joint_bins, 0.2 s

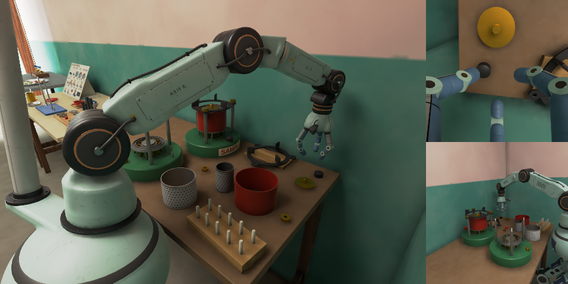R joints 35 52 54 6 68 -91, 520 -381 105, -1 1 -100, 59 81 0, 50, tips 0 -33 146, 28 16 146, -28 16 146. Torso joints 239. Base. Camera -312 -427 506, 79 43 -43, 47 -88 -2

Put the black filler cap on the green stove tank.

130 150 95 127 138 137 89 128 128 128 128 128 128 128 128 128 128 128 128 128
